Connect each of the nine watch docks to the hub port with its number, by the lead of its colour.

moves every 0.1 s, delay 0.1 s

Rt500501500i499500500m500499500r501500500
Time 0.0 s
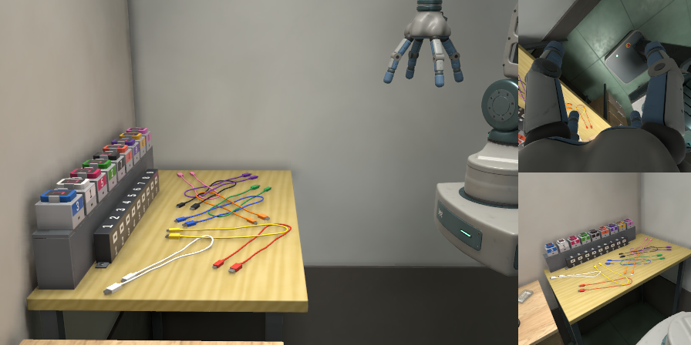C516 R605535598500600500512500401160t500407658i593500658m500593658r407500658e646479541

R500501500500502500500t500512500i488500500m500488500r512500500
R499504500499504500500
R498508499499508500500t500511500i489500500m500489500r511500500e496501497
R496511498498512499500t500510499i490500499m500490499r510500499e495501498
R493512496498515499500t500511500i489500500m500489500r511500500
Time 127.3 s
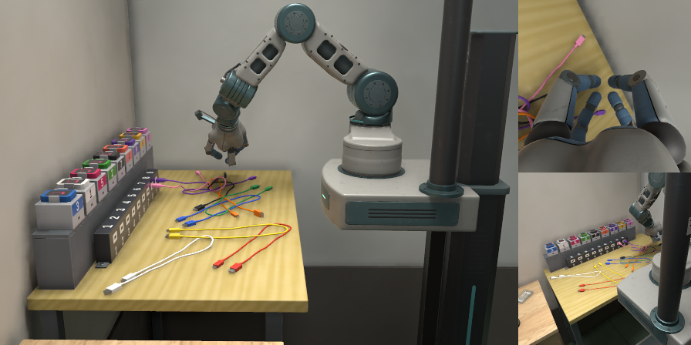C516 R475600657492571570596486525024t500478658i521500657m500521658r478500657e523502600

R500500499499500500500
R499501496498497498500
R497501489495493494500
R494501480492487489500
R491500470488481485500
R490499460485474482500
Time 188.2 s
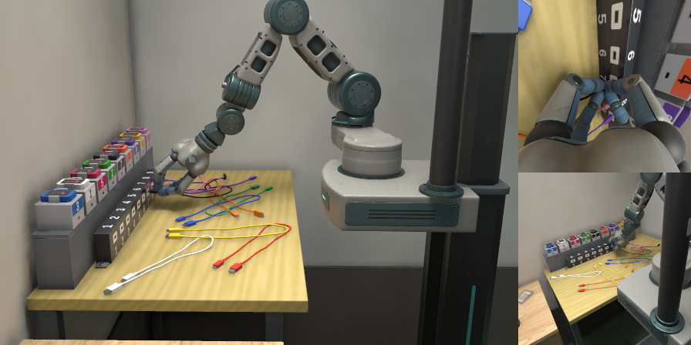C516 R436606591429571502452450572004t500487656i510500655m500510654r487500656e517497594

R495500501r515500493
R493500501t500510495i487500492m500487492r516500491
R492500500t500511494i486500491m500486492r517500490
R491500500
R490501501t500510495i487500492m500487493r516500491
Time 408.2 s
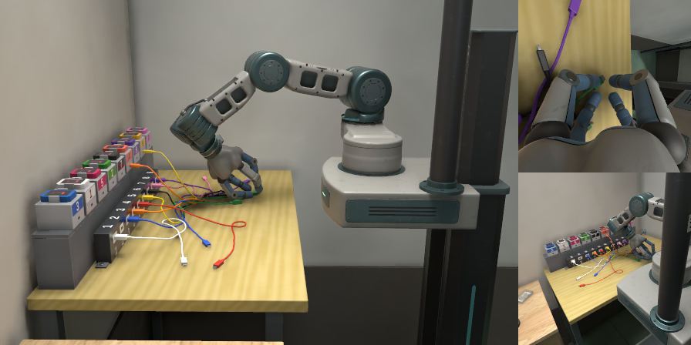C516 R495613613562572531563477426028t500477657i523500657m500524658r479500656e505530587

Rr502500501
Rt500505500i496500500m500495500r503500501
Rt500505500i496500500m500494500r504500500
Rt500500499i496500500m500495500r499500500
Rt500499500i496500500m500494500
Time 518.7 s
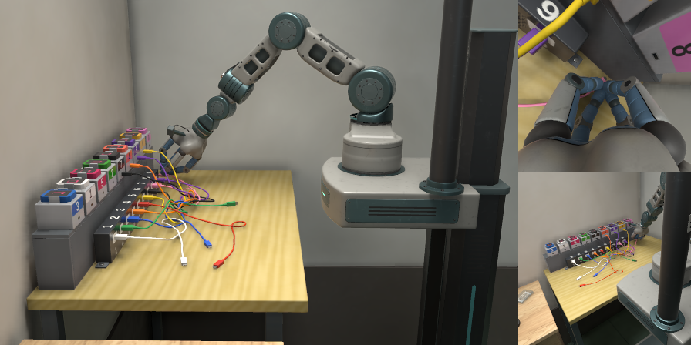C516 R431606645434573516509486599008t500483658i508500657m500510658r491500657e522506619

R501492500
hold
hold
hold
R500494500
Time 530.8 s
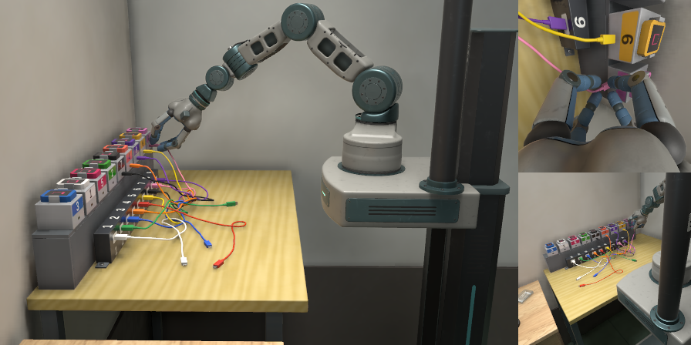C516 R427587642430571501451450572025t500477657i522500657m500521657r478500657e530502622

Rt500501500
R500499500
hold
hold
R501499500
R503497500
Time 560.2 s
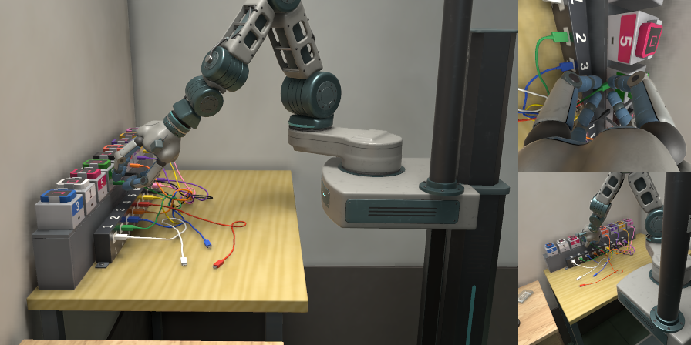C516 R425586546429571500451450571017t500482658i518500658m500519658r481500658e510485566

Rt500502500i498500500m500498500r503500500
Rt500505498i492500497m500493497r507500497
R499500500t500507496i490500495m500491495r509500495
R498500500500501500500t500506498i493500497m500493497r507500497
R496500500500502500500t500505498i495500498r507500497
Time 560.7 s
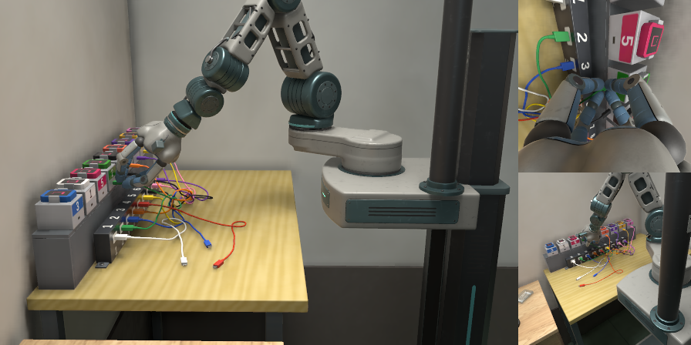C516 R425587546429571500450450571006t500486657i511500656m500511655r485500657e510485566

R495500500t500506497i493500497m500494497r509500496
R494500500i492500496
R493499500t500507497
R493499500t500506497i493500496m500494497
Rt500507497r510500495
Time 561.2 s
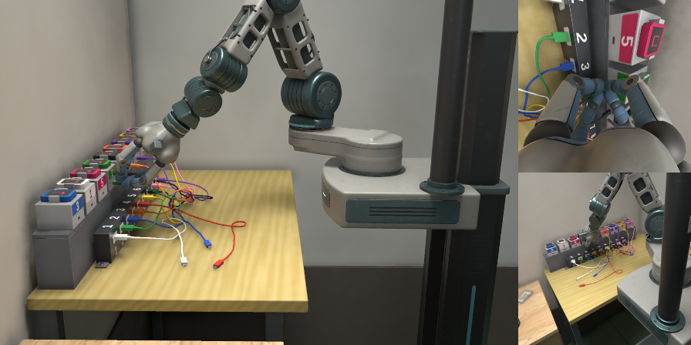C516 R425587546430571501451450571005t500487657i510500656m500511655r485500657e509485566

R493500501
hold
hold
R497500500
R500500500m500494497
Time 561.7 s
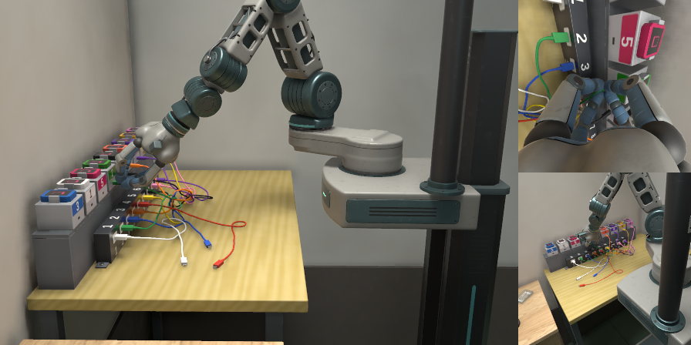C516 R425587546430571501451451571005t500487657i510500656m500511655r485500657e509485566

R500500500t500503498i497500498m500498498r506500497
R500500500t500496500i506500501m500506501r498500500
Rt500491501i511500502m500511502r493500501
Rt500491501i511500502m500511502r492500501
Rr493500500
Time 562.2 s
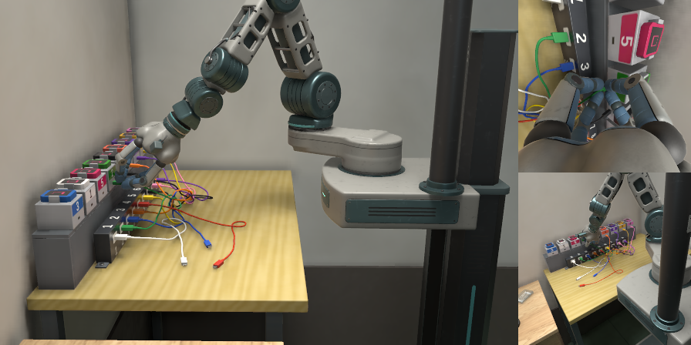C516 R425587546429571501451450572017t500481657i517500657m500517657r482500657e509485565

Rr497500500
hold
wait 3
R501499500
hold
R503497500
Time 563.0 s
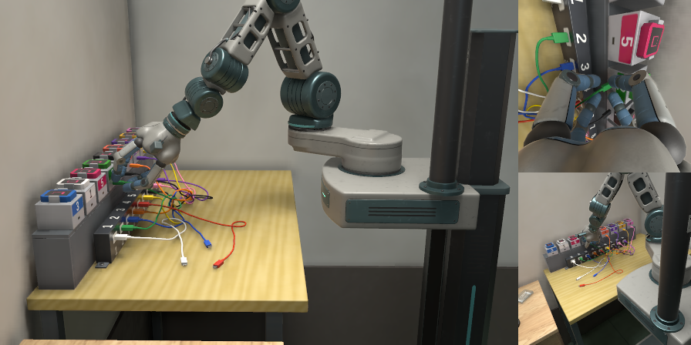C516 R425587546429571501451450572027t500477658i522500658m500523657r477500657e509485565

R506495500
R510492499
R513489499
R515488499
R516487500
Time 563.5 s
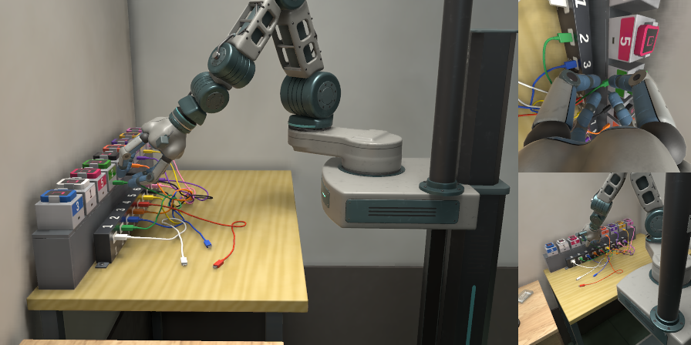C516 R430583546429571501451450572027t500477658i522500658m500523657r477500657e515482568

R514490500
R510493500e511499509
R505496500
hold
hold
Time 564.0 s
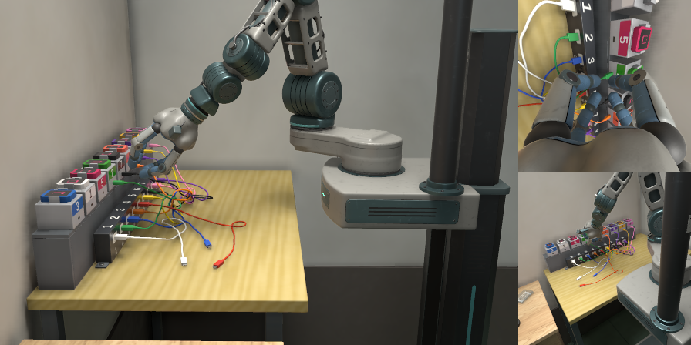C516 R435578546429571501451450572027t500477658i522500658m500523657r477500657e520481572

hold
R504500499500498500500t500501500i499500500m500499500r501500500
R508500497499495499500t500505498i492500497m500493498r506500498
R511501494498491498500t500503500i497500500m500497500r503500500
R513501491497487497500t500506498i491500497m500492497r508500497
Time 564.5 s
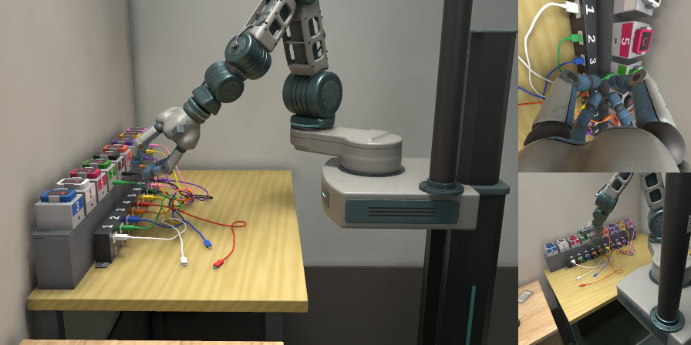C516 R437579545430571497447451570021t500480657i519500657m500520657r480500657e522480575

R513502488497484496500t500499501i501500501m500501501r498500501
R513503485497482495500t500500501i502500501m500501501r499500501
R512504483497482494500t500498501
R511504482497482494500
R510505482497481494500
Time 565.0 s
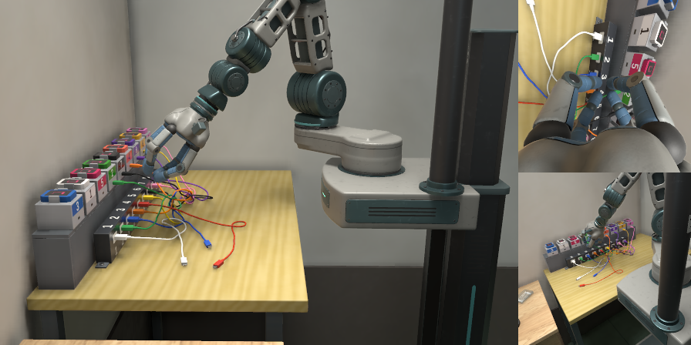C516 R445581537440576474425459553019t500480658i519500657m500519657r481500657e525479582

R509506483497481494500
R509506483498482494500
R508507483499482494500
R508508483499482494500
R507508484499482494500
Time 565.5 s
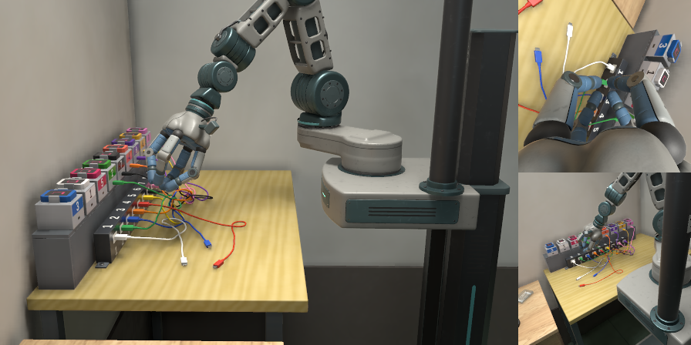C516 R450584527461580455408469526020t500480658i519500658m500519657r480500657e519482582

R507508485500482494500
R507509485501481494500e478512497
R506510486501481494500
R506511488501482494500
R505513488502482494500
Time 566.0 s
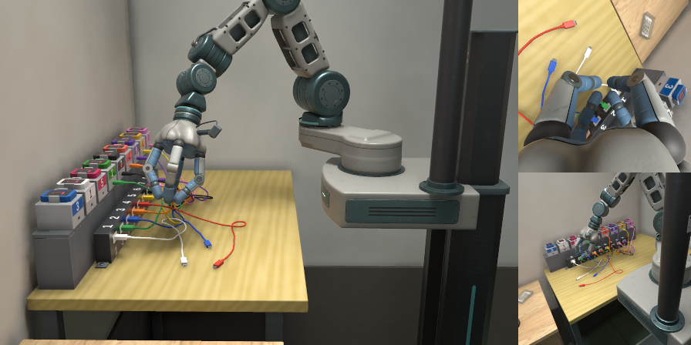C516 R455589519486584447402480493020t500480658i519500658m500519657r480500657e507487580

R505514489502482494500t500498500i502500500m500502500r498500500
R504514492502484495500
R503515495502485496500i502500500m500502500
R502515497502487497500
R500513499502490497500
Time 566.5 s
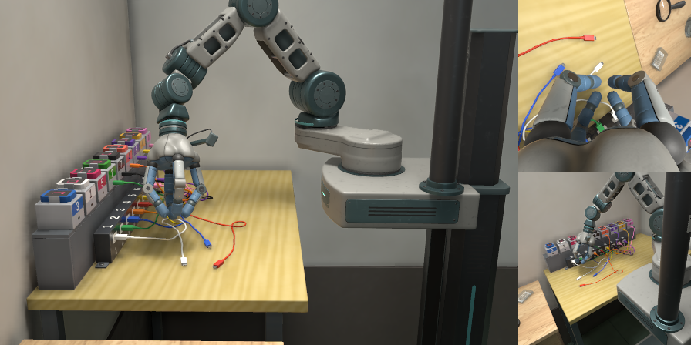C516 R458596515510586450408489463023t500478658i521500658m500521657r479500657e495495574

R500509500502494498500
R500506501501496499500
R500503500
hold
hold
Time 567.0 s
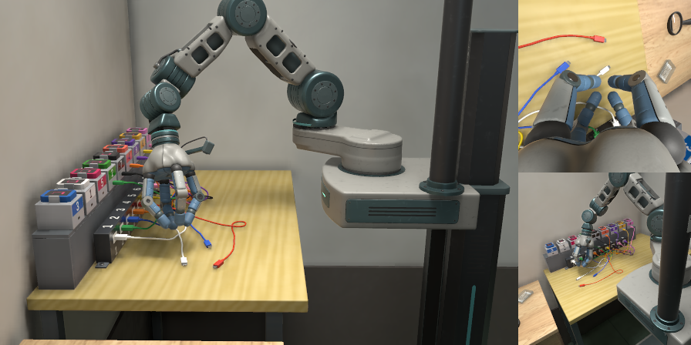C516 R458600515516587453411492455024t500478658i521500658m500521657r479500657e491497573

R501500500
hold
R501502496498500500500
R501505492496500499500
R502510488492500498500
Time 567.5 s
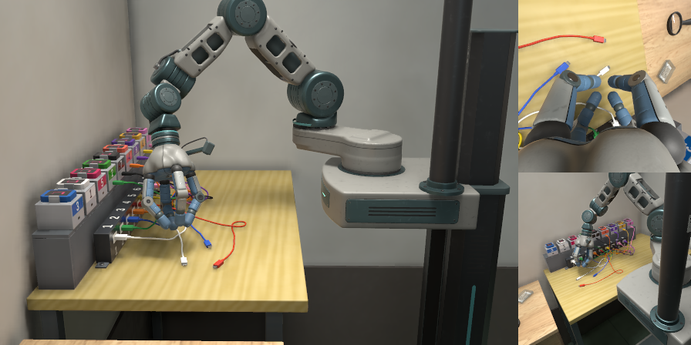C516 R458601514517586452411492455024t500478658i521500658m500521657r479500657e490498572

R503515486488500498500
R502517488486500498500
R501516491488500498500
R501515494491500498500
R501514495494499498500
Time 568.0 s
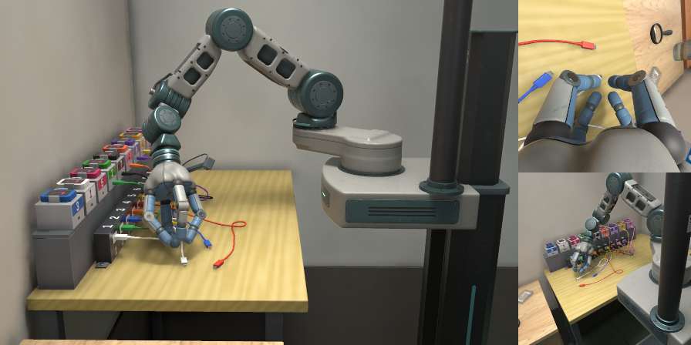C516 R459608507520574436411487457024t500478658i521500658m500521657r479500657e481509573

R501512497
R500509498499500500500
R500506499
R500504500
hold
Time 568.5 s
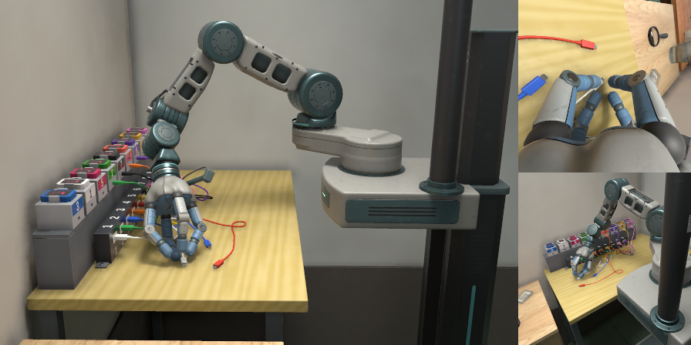C516 R460613506522571433411486456024t500478658i521500658m500521657r480500657e479513573

Rr498500501
hold
Rr496500502
hold
hold
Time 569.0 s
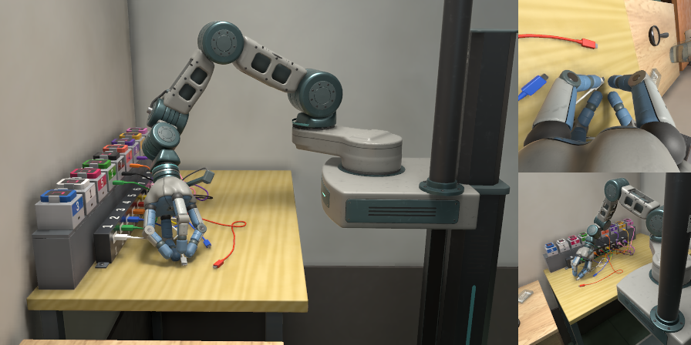C516 R460613506521571433411486456024t500478658i521500658m500521657r481500656e479513573

Rr495500502
hold
Rr494500502
hold
hold
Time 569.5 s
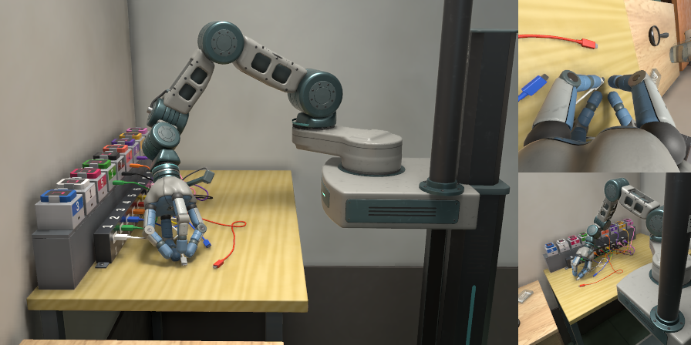C516 R460613506521571433411486456024t500478658i521500658m500521657r480500657e479513573

Rr493500503
hold
hold
Rr492500503
hold
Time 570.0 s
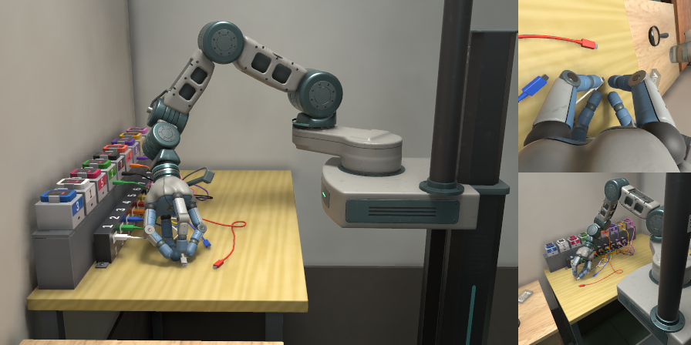C516 R460613506521571433411486456024t500478658i521500658m500521657r480500657e479513573

hold
Rr492500503
Rr491500503
hold
hold
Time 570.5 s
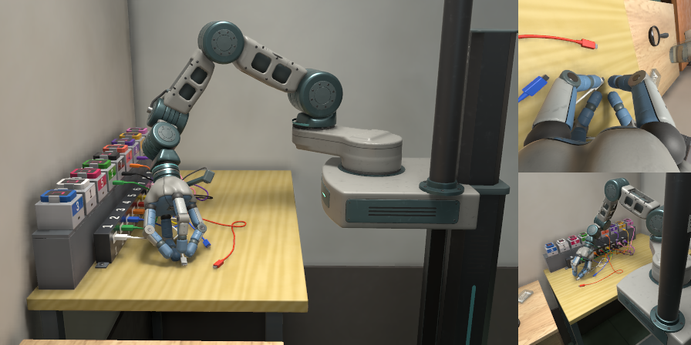C516 R460613506521571433411486456024t500478658i521500658m500521657r480500657e479513573

Rr490500504
hold
Rt500505500i495500500m500495500r499500503
R500503500r503500501
R501504500t500505500i495500500m500495500r505500500
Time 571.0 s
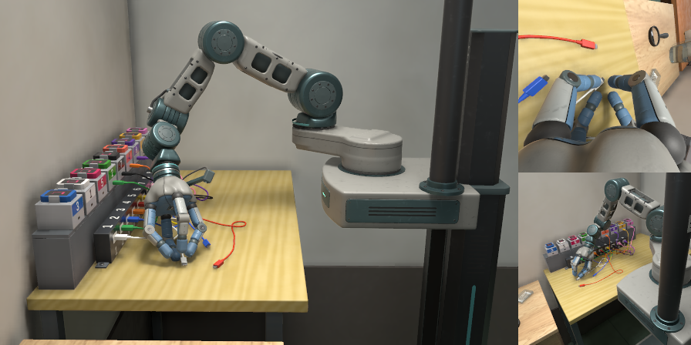C516 R460613506521571433411486456020t500480658i520500658m500520658r481500658e479513573

R501504499t500505500i494500500m500495500r505500500
R501503500t500505500i495500500m500495500r504500500
R500503500t500501500i494500500m500495500r504500501
R500505500t500500499i494500500m500495500r505500500
R500505499i494500500m500495500r506500500
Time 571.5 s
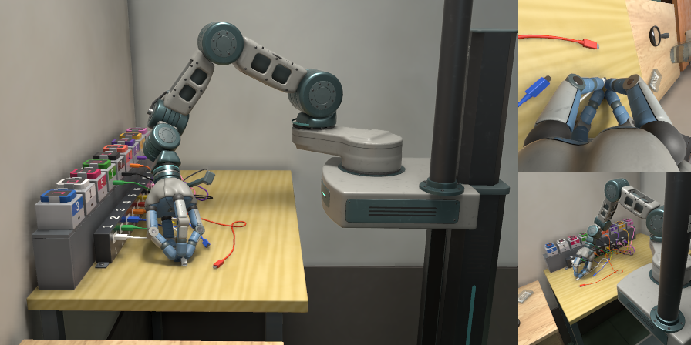C516 R460614506522571433411486456009t500484658i512500658m500513658r487500658e478513573

Ri494500499m500494499r507500499
R500503500t500502499i497500498m500497498r503500498
R501501500t500510495i484500490m500485490r516500490
R501497499t500519490i472500481m500472481r528500481
R500492498t500524485i465500473m500465474r535500474
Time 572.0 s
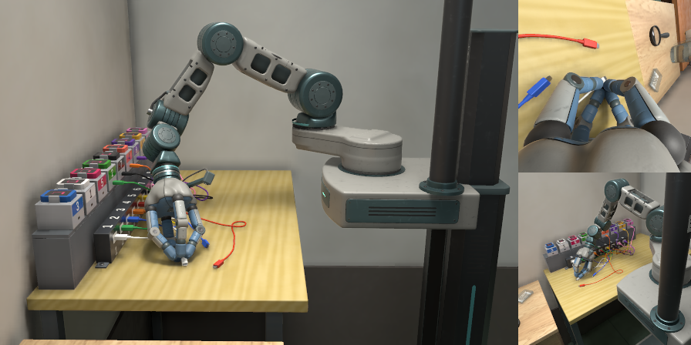C516 R460614506522571433411487456008t500483658i509500658m500511657r490500657e479513573

R500486498t500520489i473500481m500473481r526500482
R501484497t500514493i482500489m500481489r518500489
R501484496t500512494i485500491m500483491r515500491
R501484495
R501488495m500483490
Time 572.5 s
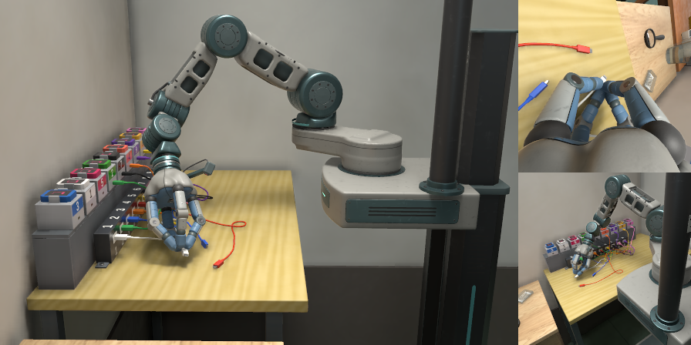C516 R460607505522571433411486457009t500483658i508500657m500511658r491500657e482508573

R501492496
hold
hold
hold
R500495499500503500500
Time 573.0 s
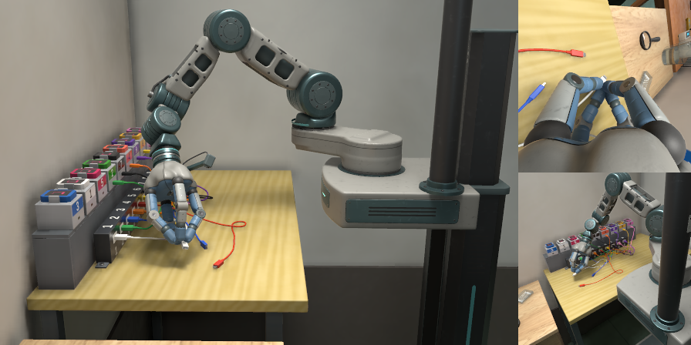C516 R461604503522571433411486456009t500483658i508500657m500511658r491500657e482506572

R500490499500506499500
R499485498500510499500
R498483498500513498500
R496481498499516497500
R495482499499519497500e521485506
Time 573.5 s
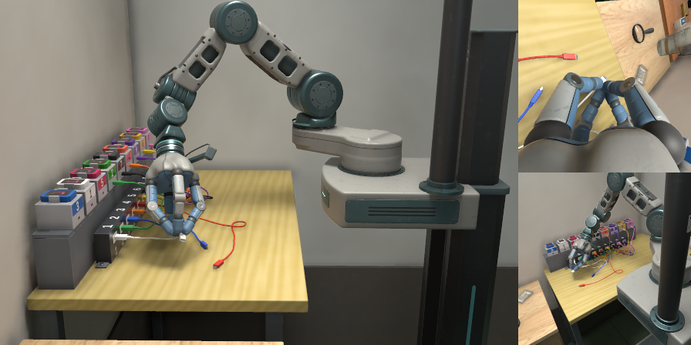C516 R460597502512571431405488472009t500483658i508500657m500511658r491500657e489499574

R493485499499520497500
R494486499499520498500t500514493i483500489m500481489r517500490
R492488499499519498500
R492490501498519498500t500516492i480500486m500477486r520500487
R491491501498519498500t500515492i481500488m500479487r518500488
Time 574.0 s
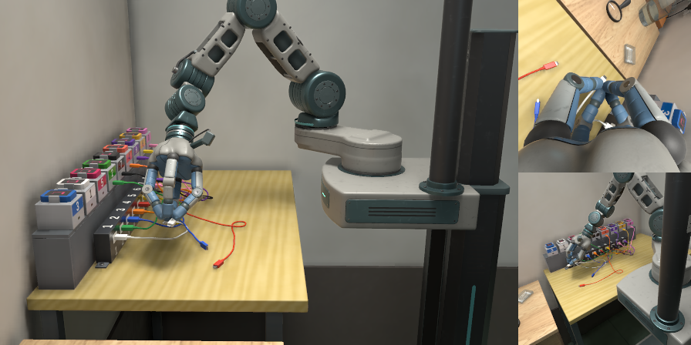C516 R455590502490569429400493507009t500483658i508500657m500511658r491500657e499492575

R491492501498520497500t500512494i485500491m500483490r515500491
R491492501498520498500t500515492i482500488m500479487r518500488
R491493502498519498500t500517491i478500485m500476484r522500486
R490494503498519498500t500519489i475500482m500473481r525500483
R490495503498520498500t500521487i472500479m500470478r528500480
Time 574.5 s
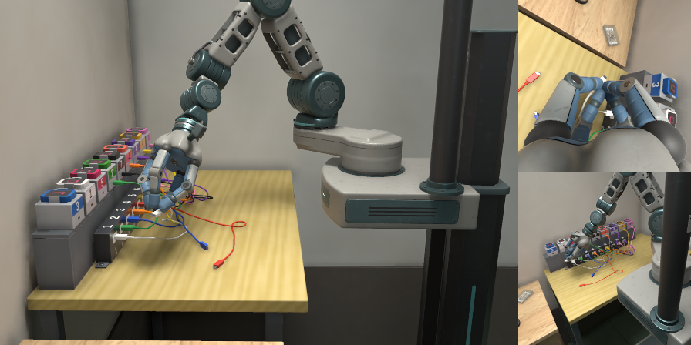C516 R450586503468568434409499542008t500483658i507500657m500511658r491500657e506486573

R490496503498520499500t500524486i470500477m500467476r530500477
R490496504498520499500t500525485i468500475m500466474r532500476
R489497504498520499500
R489497504498520499500
R489498504498520499500
